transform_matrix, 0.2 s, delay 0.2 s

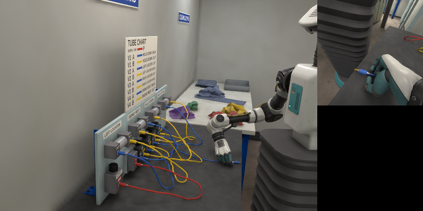R 192 -307 838, -43 6 -90, 14 99 0, 10, tips 17 29 106, 18 65 108, 7 43 74, -9 40 66, -21 39 59. Base. Camera 596 1033 1510, -1 -96 -26, -100 0 3
matrix: -0.892 0.136 -0.430 0.192 0.121 0.991 0.063 -0.307 0.435 0.004 -0.900 0.838; gripper: 0.010; thumb: 0.017 0.029 0.106; index: 0.018 0.065 0.108; middle: 0.007 0.043 0.074; ring: -0.009 0.040 0.066; little: -0.021 0.039 0.059
base: 0.000 0.000 0.000

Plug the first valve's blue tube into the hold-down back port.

matrix: -0.892 0.136 -0.430 0.191 0.121 0.991 0.063 -0.307 0.435 0.004 -0.900 0.837; gripper: 0.001; thumb: 0.017 0.034 0.106; index: 0.018 0.056 0.108; middle: 0.006 0.044 0.075; ring: -0.010 0.040 0.065; little: -0.021 0.039 0.060
